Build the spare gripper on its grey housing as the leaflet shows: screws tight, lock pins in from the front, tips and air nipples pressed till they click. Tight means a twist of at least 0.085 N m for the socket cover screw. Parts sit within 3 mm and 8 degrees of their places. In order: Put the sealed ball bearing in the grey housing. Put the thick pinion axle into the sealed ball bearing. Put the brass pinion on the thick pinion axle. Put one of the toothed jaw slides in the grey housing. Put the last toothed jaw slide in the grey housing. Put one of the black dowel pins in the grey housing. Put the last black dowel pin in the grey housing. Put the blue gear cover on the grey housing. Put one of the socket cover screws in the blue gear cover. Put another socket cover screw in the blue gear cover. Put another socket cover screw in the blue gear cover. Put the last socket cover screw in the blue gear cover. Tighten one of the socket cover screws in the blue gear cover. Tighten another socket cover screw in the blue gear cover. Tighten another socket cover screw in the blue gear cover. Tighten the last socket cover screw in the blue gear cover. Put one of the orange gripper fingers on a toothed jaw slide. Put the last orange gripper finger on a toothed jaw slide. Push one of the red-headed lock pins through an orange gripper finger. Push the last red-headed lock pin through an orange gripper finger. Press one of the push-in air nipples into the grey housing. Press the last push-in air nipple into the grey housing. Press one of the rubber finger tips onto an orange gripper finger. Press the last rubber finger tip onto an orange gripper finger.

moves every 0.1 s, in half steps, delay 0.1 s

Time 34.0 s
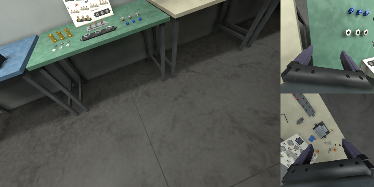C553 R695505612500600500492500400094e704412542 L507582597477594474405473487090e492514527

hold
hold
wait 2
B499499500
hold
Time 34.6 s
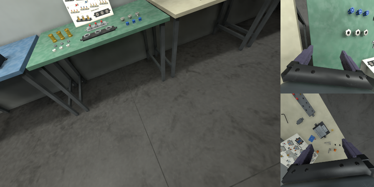C553 R695506612500600500492500400094e704412542 L507582597477594474405473487090e492514527

hold
hold
hold
hold
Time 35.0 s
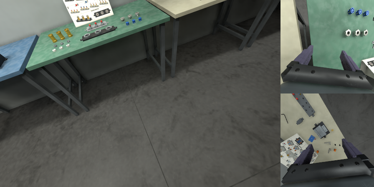C553 R695506612500600500492500400094e704412542 L507582597477594474405473487090e492514527

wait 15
L502504514506504498500
L504508532516510496500
L508510554526518492500
L512510572534524490500
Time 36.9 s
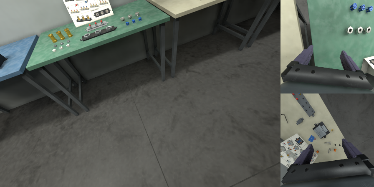C553 R695505612500600500492500400094e704412542 L507583600477595480404475489090e492514527

L517504596546530490500
L521494614556538492500
L525476624562542494500
L529460626566542496500e434480528
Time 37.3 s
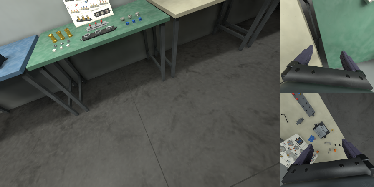C553 R695505612500600500492500400094e704412542 L511584620483597516402482504090e489513528

L533442620570542500500e430476536
L533428610570542504500
L533412600572538508500
L533398588574534510500
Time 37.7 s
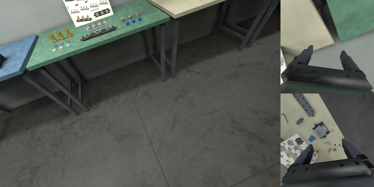C553 R695505612500600500492500400094e704412542 L517572646496577564406474524090e476509536

L532386570574530514500
L530376554574528518500
L530370536576524518500
L526366520578518518500
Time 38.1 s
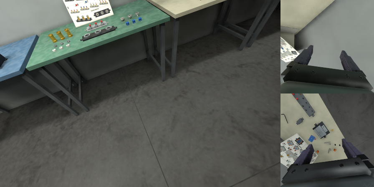C553 R695506612500600500492500400094e704412542 L524548662509533594417451525090e471507540

L524366500578514520500
L520364484578510520500
L516368464580504518500
L514374446580500518500
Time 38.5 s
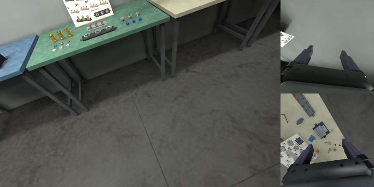C553 R695505612500600500492500400094e704412542 L530519663519479596428431499090e471507542

L510384428580498516500
L505392414580494512500
L501406400580490510500
L499418390580488508500
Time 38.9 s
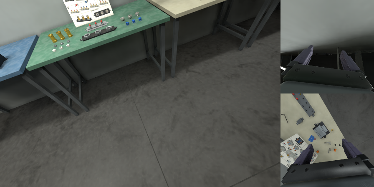C553 R695506612500600500492500400094e704412542 L532493649523432569437435457090e472509543

L493438386576488504500
L491454388572486500500
L491472398564486496500
L491484410554488494500
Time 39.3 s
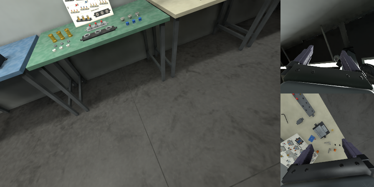C553 R695506612500600500492500400094e704412542 L530479625522406525445467423090e477512541

L492492426544492496500
L492498442534492496500
L494500460526494496500
L498502472518496496500
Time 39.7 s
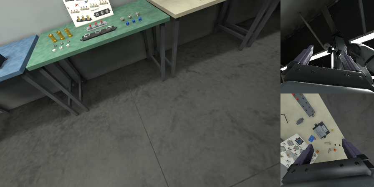C553 R695506612500600500492500400094e704412542 L528477608518402494451496413090e497517533

L498500486
L498500494
hold
hold
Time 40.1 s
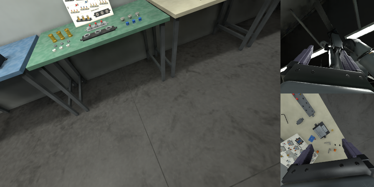C553 R695506612500600500492500400094e704412542 L528477604517402487452503412090e508519530

hold
B500500503
B499501511
B499503522
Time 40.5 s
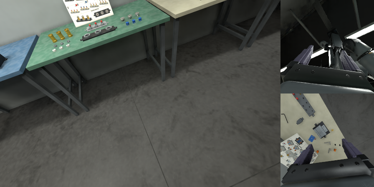C553 R695505612500600500493500400094e704412543 L528477604517402487453504412090e508519530

B498505533
B497506544
B497507553
B496508561
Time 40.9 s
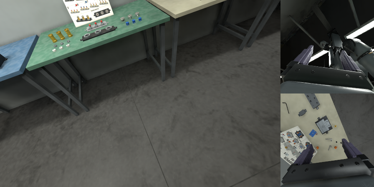C553 R682505626500600500504500400094e699412555 L516477599518402489463503407090e505519524

B496509568
B496510573
B495511576
B495510576
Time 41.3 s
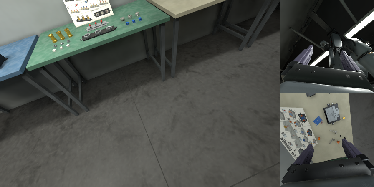C553 R653505647500600500525500403094e686412580 L497477585520402493484503401090e502519510

B495510576
B495510574
B496509570
B496508564
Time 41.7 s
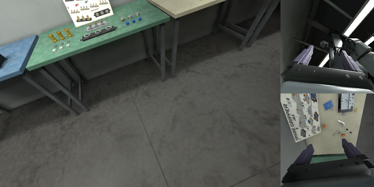C553 R617505662500600499546500411094e664412605 L480477566521402498507503400090e502519494

B497507556
B497507547
B498506537
B498504527
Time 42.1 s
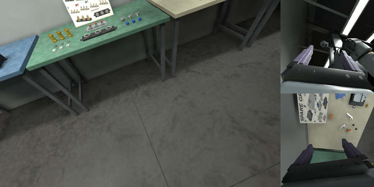C553 R591505667500600500560500420094e645412620 L471477551521402502523503403090e504519482

B499502515
B498500505
B491500500
B480500499
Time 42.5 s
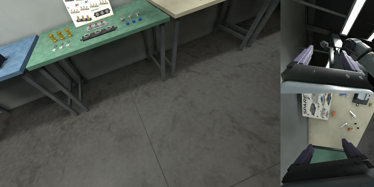C553 R585505668500600500563500423094e639412624 L469477547521402502527504404090e506519479

B468500500
B457500500
B448500500
B442500500
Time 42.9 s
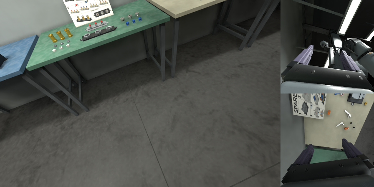C553 R590505653500600500563500423094e643412611 L474477532521402502526504404090e510519467

B438500500
B436500500
B436500500
B439500500
